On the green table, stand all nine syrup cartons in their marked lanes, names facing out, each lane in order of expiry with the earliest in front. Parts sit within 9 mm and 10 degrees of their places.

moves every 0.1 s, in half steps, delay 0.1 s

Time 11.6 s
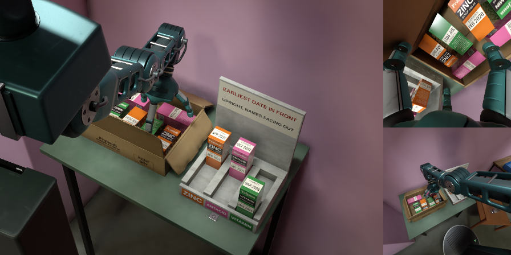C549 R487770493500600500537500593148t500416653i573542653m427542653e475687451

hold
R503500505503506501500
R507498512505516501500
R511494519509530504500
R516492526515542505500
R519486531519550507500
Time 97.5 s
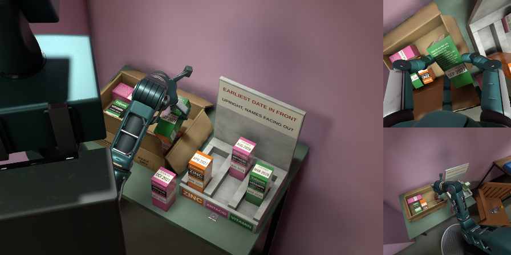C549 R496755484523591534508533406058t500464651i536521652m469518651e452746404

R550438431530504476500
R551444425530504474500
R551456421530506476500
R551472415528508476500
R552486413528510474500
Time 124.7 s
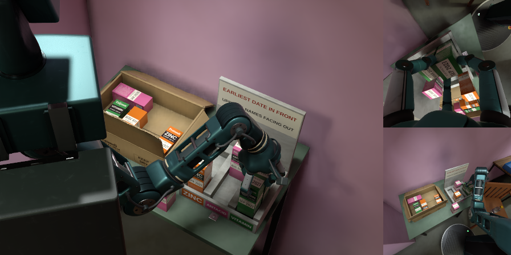C549 R548765433501600501400501502049t500466652i527515652m470517652e477739408

R500520498i491494497m511489496
R500518498i491494497m511489496
R498510498i491494497m511489496
Ri492494497m511488496
Rm511488496
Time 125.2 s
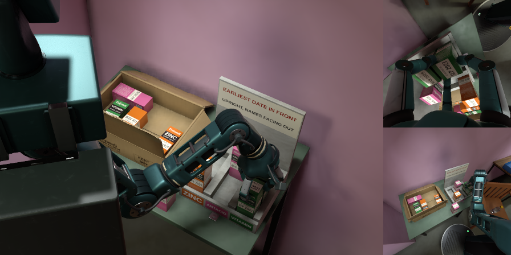C549 R547768433501600501400501502049t500466652i527516652m470517652e475740407

Rt500511496m511488495
R500500500t500509498i494496498m508491497
Rt500503499i498499499m503497499
Rt500499500i501500500m499500500
Rt500499500i501501500m499501500
Rt500498500i502501500m499501500
Rt500498500i502501500m498501500
Rt500497500i502501500m498501500
Ri502501500m498501500
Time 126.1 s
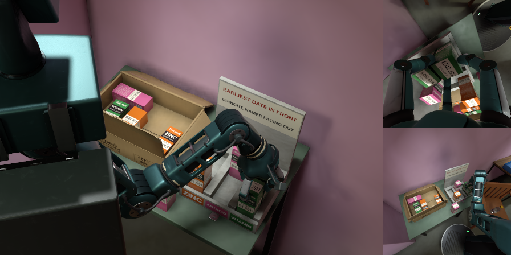C549 R547768432501600501400501502055t500463652i529517652m468519652e475740407

R500498500t500499500i503502500m499500500
R500482500
R500466502i503501500
R500458506506504500500
R497456512512510501500
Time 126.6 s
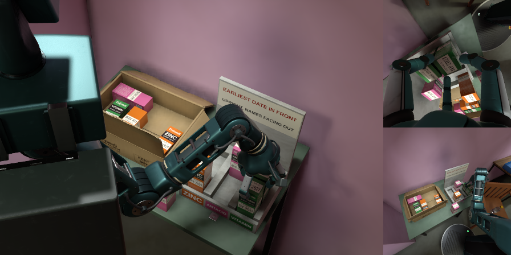C549 R547763433501600503400501503060t500461652i533519652m466519652e478739408

R495454524522522503500
R494452536532532504500
R493452546540538504500
R493454552546544507500
R491454554548546509500
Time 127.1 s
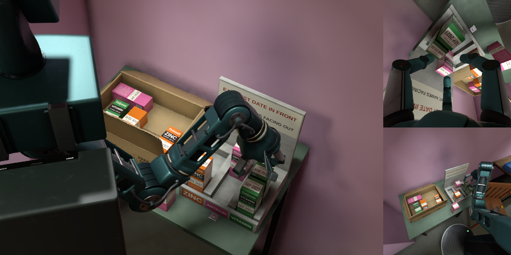C549 R546750444503594533405492532060t500461652i533519652m466519652e481737409

R493454556550546509500
R493452556550546509500
R495452554550548509500t500497500i503502500m497502500
R495452554549548511500t500491500i508504500m492504500
R495452554549546513500t500486500i512507500m488507500
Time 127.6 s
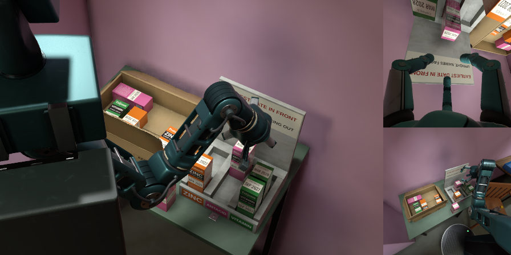C549 R544736460519572567428463559066t500458653i536521652m464521652e481737411

R495448554549544513500t500483500i515509500m485509500
R493448552549546515500t500482500i516509500m484509500
R493446548549546515500t500482500i517510500m484509500
R493446546549544517500t500483500i516509500m485509500
R493446548549544519500
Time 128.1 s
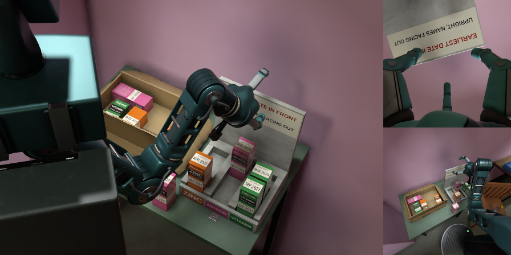C549 R543721474543541580461428558119t500431653i559534653m442534653e478737415

R493450550549544521500
R493460550549544523500
R491470550547544525500
R487480549544544529500
R481486547544542531500
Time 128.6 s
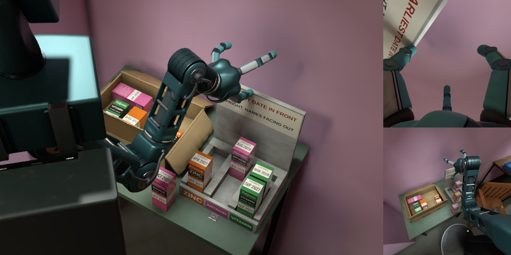C549 R541711485569522569500405530135t500420651i564537652m436537653e475735423

R477490555544540533500t500507501
R474496565544540533500t500512503
R474500569544540531500t500517505
R474504571544538529500t500523507
R468530570540538532500t500535510
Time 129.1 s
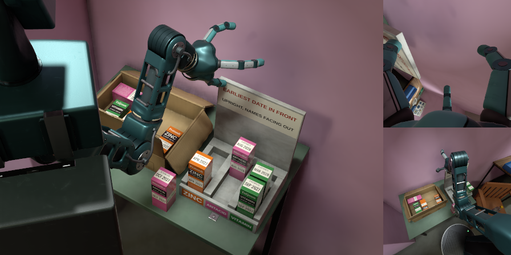C549 R534708490585527546533406495148t500399642i564537652m436537653e471730435

R513516515492494496500t500542513i501501500m498501500 B500500500
Rt500505501e510516471
R522502471499492486500t500491499e502522476
Rt500488498e496526496
R498496494t500493499
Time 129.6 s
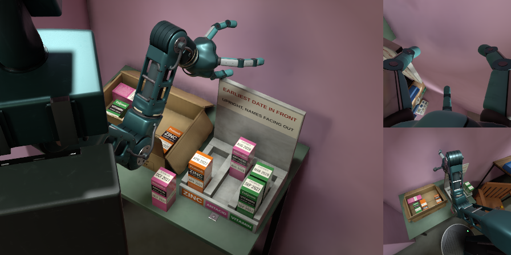C549 R537711492584526547530405499133t500427653i566538652m434538653e471732432

R499486512504500496500
R507474518508500494500
R503468514516504497500t500501500i499499500m501499500
R492478508522512505500
R478494507525518516500
